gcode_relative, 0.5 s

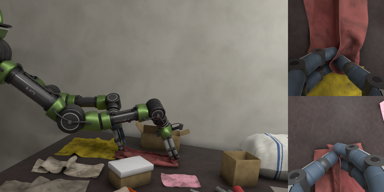R 779 -495 39, 25 -38 -89, -70 -71 10, 0, tips 0 -5 146, 12 5 148, -12 7 148. L 596 -328 39, 15 -42 -89, -69 -69 21, 0, tips 0 5 147, 12 -6 147, -12 -7 148. Camera 80 -1264 444, 54 83 -14, 84 -54 8

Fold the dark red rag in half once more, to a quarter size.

T1 G91 G1 X5.8 Y5.5 Z-8.6 A-0.6 B0.4 C-0.1 S0.0
T2 G91 G1 X5.9 Y5.3 Z-8.7 A-0.9 B1.0 C0.0 S0.4
